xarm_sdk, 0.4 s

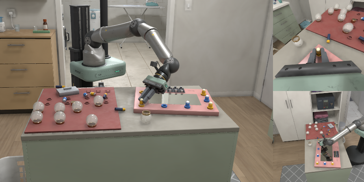R 741 -173 53, 6 -82 -57, -100 -7 0, 16. Base. Camera 1679 -988 563, -72 60 -35, 63 78 3
arm.set_servo_cartesian([740.8, -173.0, 53.4, -179.6, -55.0, -86.1])
arm.set_gripper_position(125)
base.move(0.0, 0.0, 0.0)

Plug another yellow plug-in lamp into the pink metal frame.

arm.set_servo_cartesian([740.8, -173.1, 34.0, -179.7, -55.0, -86.1])
arm.set_gripper_position(0)
